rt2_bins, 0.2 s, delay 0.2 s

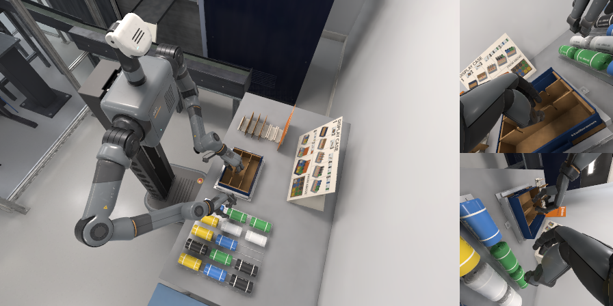R 469 -240 137, 65 -8 -76, 12 99 -1, 50, tips 17 14 124, 27 80 125, 6 80 125, -13 41 67. L 435 -18 85, 15 -5 -99, -98 13 -16, 17, tips 17 -30 124, 25 -63 125, 6 -63 124, -13 -40 67. Base. Camera 535 -560 1275, -11 47 -88, 97 26 2

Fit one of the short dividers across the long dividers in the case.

0 128 128 128 128 128 128 122 128 128 128 128 128 128 128 128 128 128 128 128 127 147 139 128 130 128 210 128 128 128 128 128 128 128 128 128 128 128 128 128 128 128
